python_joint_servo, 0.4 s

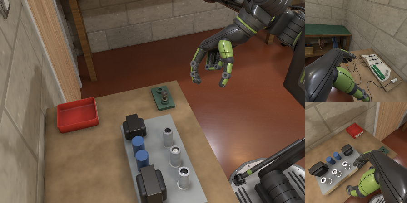R joints 118 27 -75 115 -96 104 -22, 430 -32 250, 38 55 -74, 55 -78 -29, 55, tips 15 11 124, 24 80 126, 6 82 125, -10 40 67, -21 39 59. L joints 152 73 -97 136 75 -115 138, 363 350 313, 76 -9 -64, -18 -98 -7, 96, tips 15 12 123, 21 -106 124, 4 -106 125, -13 -107 122, -28 -104 102. Torso joints 305. Base. Camera 680 430 686, -16 -70 -70, -96 28 -6
right.servo_j([2.052, 0.476, -1.312, 2.011, -1.679, 1.823, -0.376])
right.gripper.move(0.055)
right.move_thumb(0.015, 0.011, 0.124)
right.move_index(0.024, 0.080, 0.126)
right.move_middle(0.006, 0.082, 0.125)
right.move_ring(-0.010, 0.040, 0.067)
right.move_little(-0.021, 0.039, 0.059)
left.servo_j([2.655, 1.282, -1.690, 2.381, 1.303, -2.010, 2.417])
left.gripper.move(0.096)
left.move_thumb(0.015, 0.012, 0.123)
left.move_index(0.021, -0.106, 0.124)
left.move_middle(0.004, -0.106, 0.125)
left.move_ring(-0.013, -0.107, 0.122)
left.move_little(-0.028, -0.104, 0.102)
torso.move(0.305)
base.move(0.000, 0.000, 0.000)

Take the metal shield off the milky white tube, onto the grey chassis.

right.servo_j([2.184, 0.208, -1.591, 1.828, -1.670, 1.845, -0.147])
right.gripper.move(0.048)
right.move_thumb(0.015, 0.014, 0.124)
right.move_index(0.024, 0.078, 0.126)
right.move_middle(0.007, 0.078, 0.125)
right.move_ring(-0.010, 0.040, 0.066)
left.servo_j([2.656, 1.280, -1.689, 2.379, 1.304, -2.010, 2.417])
